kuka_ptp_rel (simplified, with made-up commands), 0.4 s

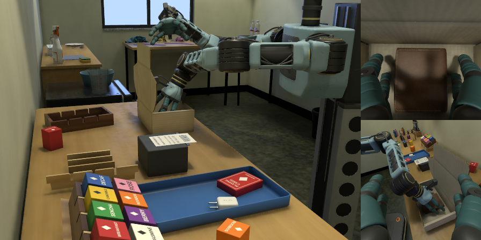R joints 68 39 -32 73 -57 89 -137, 545 -141 1111, -3 95 -31, 99 -2 -14, 112, tips 19 -66 131, 19 66 131, -19 66 131, -19 -66 131. L joints 91 7 -103 79 -118 79 6, 578 4 832, 49 16 -86, 31 -95 0, 112, tips 19 66 131, 19 -66 131, -19 -61 134, -19 62 134. Torso joints 601. Base. Camera 518 1327 1234, -1 -95 -30, -100 1 1

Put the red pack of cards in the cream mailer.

R: PTP_REL {A1 -0.02, A2 0.02, A3 0.01, A4 0.05, A5 0.01, A6 -0.01, A7 0.02}
L: PTP_REL {A1 6.30, A2 1.62, A3 4.78, A4 2.06, A5 5.26, A6 5.56, A7 -3.68}
L: SET_middle({middle_x 0.0, middle_y -1.0, middle_z -0.6})
